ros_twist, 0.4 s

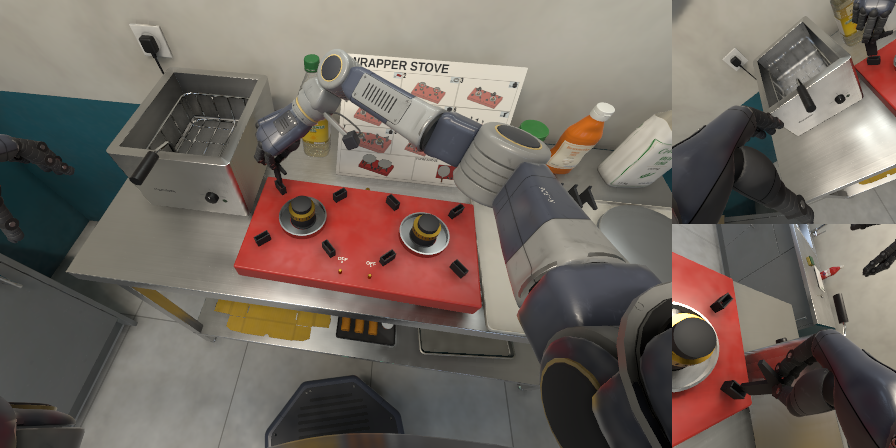R 602 68 165, 30 26 -92, -48 87 9, 0, tips 15 40 124, 24 53 126, 6 54 125, -10 43 56, -22 42 51. L 422 382 312, 0 0 -100, -98 20 0, 96, tips 15 12 123, 21 -106 124, 4 -106 125, -13 -107 122, -28 -104 102. Base. Head -7 57. Camera 104 -6 666, 53 -7 -84, -12 -99 0

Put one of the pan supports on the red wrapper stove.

right_twist: {linear: {x: 0.001, y: -0.001, z: -0.042}, angular: {x: 0.00, y: 0.01, z: -0.01}}
right_gripper: {position: 0.000}
right_thumb: {thumb_x: 0.000, thumb_y: 0.000, thumb_z: 0.000}
right_index: {index_x: 0.000, index_y: 0.000, index_z: 0.000}
right_middle: {middle_x: 0.000, middle_y: 0.000, middle_z: 0.000}
right_ring: {ring_x: 0.000, ring_y: 0.000, ring_z: 0.000}
right_little: {little_x: 0.000, little_y: 0.000, little_z: 0.000}
left_twist: {linear: {x: 0.000, y: 0.000, z: 0.000}, angular: {x: 0.00, y: 0.00, z: 0.00}}
left_gripper: {position: 0.096}
left_thumb: {thumb_x: 0.000, thumb_y: 0.000, thumb_z: 0.000}
left_index: {index_x: 0.000, index_y: 0.000, index_z: 0.000}
left_middle: {middle_x: 0.000, middle_y: 0.000, middle_z: 0.000}
left_ring: {ring_x: 0.000, ring_y: 0.000, ring_z: 0.000}
left_little: {little_x: 0.000, little_y: 0.000, little_z: 0.000}
cmd_vel: {linear: {x: 0.000, y: 0.000}, angular: {z: 0.000}}
head: {pan: 0.00, tilt: 0.00}
